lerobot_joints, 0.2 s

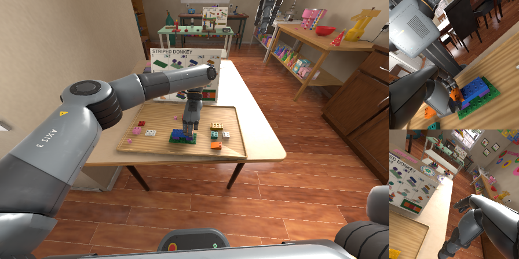R joints 109 65 -66 62 -102 95 -145, 643 -242 1153, 0 0 -100, 95 -30 0, 96, tips 17 -13 122, 29 106 123, 6 107 125, -18 107 121. L joints 92 22 -81 63 126 -110 -126, 527 3 798, -1 3 -100, 99 -14 -1, 26, tips 16 -24 123, 25 -67 124, 6 -67 124, -14 -43 57. Torso joints 469. Base. Camera 129 -4 1224, 68 -3 -73, -5 -100 0
{"right_j1.pos": 108.8, "right_j2.pos": 65.3, "right_j3.pos": -65.7, "right_j4.pos": 61.9, "right_j5.pos": -101.7, "right_j6.pos": 94.7, "right_j7.pos": -144.7, "right_grip.pos": 100, "right_thumb_x.pos": 16.8, "right_thumb_y.pos": -12.7, "right_thumb_z.pos": 121.9, "right_index_x.pos": 29.1, "right_index_y.pos": 106.0, "right_index_z.pos": 123.5, "right_middle_x.pos": 5.6, "right_middle_y.pos": 107.0, "right_middle_z.pos": 124.6, "right_ring_x.pos": -18.0, "right_ring_y.pos": 106.8, "right_ring_z.pos": 121.1, "left_j1.pos": 92.5, "left_j2.pos": 22.3, "left_j3.pos": -81.1, "left_j4.pos": 62.6, "left_j5.pos": 126.2, "left_j6.pos": -109.5, "left_j7.pos": -125.9, "left_grip.pos": 28, "left_thumb_x.pos": 16.4, "left_thumb_y.pos": -24.3, "left_thumb_z.pos": 122.8, "left_index_x.pos": 25.4, "left_index_y.pos": -67.3, "left_index_z.pos": 124.5, "left_middle_x.pos": 5.6, "left_middle_y.pos": -67.1, "left_middle_z.pos": 124.1, "left_ring_x.pos": -13.6, "left_ring_y.pos": -42.8, "left_ring_z.pos": 56.5, "t1.pos": 469.1, "forward.pos": 0.0, "left.pos": 0.0, "turn_left.pos": 0.0}

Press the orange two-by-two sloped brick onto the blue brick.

{"right_j1.pos": 108.8, "right_j2.pos": 65.3, "right_j3.pos": -65.7, "right_j4.pos": 61.8, "right_j5.pos": -101.7, "right_j6.pos": 94.7, "right_j7.pos": -144.7, "right_grip.pos": 100, "right_thumb_x.pos": 16.8, "right_thumb_y.pos": -12.7, "right_thumb_z.pos": 121.9, "right_index_x.pos": 29.1, "right_index_y.pos": 105.9, "right_index_z.pos": 123.5, "right_middle_x.pos": 5.6, "right_middle_y.pos": 107.0, "right_middle_z.pos": 124.6, "right_ring_x.pos": -18.0, "right_ring_y.pos": 106.8, "right_ring_z.pos": 121.1, "left_j1.pos": 92.2, "left_j2.pos": 22.1, "left_j3.pos": -81.3, "left_j4.pos": 62.3, "left_j5.pos": 126.1, "left_j6.pos": -109.4, "left_j7.pos": -126.1, "left_grip.pos": 29, "left_thumb_x.pos": 16.5, "left_thumb_y.pos": -23.7, "left_thumb_z.pos": 122.6, "left_index_x.pos": 25.4, "left_index_y.pos": -68.0, "left_index_z.pos": 124.3, "left_middle_x.pos": 5.6, "left_middle_y.pos": -67.9, "left_middle_z.pos": 123.9, "left_ring_x.pos": -13.5, "left_ring_y.pos": -42.9, "left_ring_z.pos": 56.5, "t1.pos": 468.9, "forward.pos": -0.1, "left.pos": 0.0, "turn_left.pos": 0.0}
